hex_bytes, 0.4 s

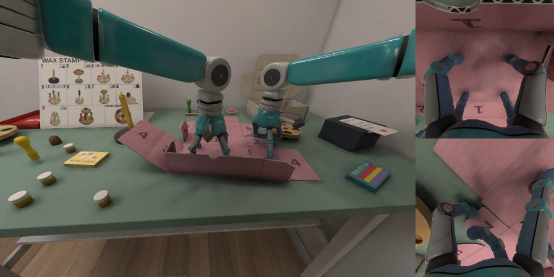R 184 254 406, -2 100 0, -100 -2 8, 0, tips 0 -25 113, 97 0 108, 0 -17 79, -98 0 107. L 8 243 335, 1 100 0, -76 1 -65, 95, tips 0 54 123, 54 0 122, 0 -55 123, -54 0 122. Base. Head -3 30. Camera 1107, 0 50 87, 100 0 0

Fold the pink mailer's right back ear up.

80081F76F714805813FFD8008008008008008008008008008008008008008008008008008003F180080280C80C80080E800800800800800800800800800800800
